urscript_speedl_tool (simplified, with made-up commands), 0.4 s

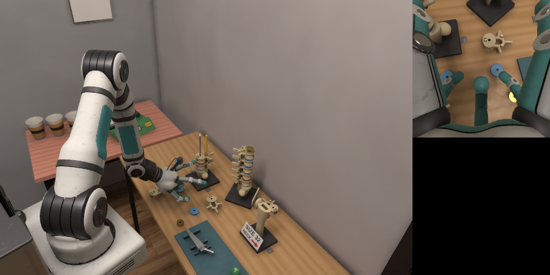R -76 865 901, 69 68 25, -32 59 -74, 102, tips 0 -113 134, 103 -33 136, 25 35 146, 12 -17 93, -41 -14 146. Base. Camera 963, 0 56 83, 100 -1 0

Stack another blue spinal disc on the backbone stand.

speedl(in_tool([0.047, 0.105, 0.074, 0.19, 0.07, -0.03]), a=5)
rq_move(90)
set_thumb([0.000, 0.000, 0.000])
set_index([0.000, 0.000, 0.000])
set_middle([0.000, 0.000, 0.000])
set_ring([0.000, 0.000, 0.000])
set_little([0.000, 0.000, 0.000])
set_base([0.000, 0.000, 0.000])
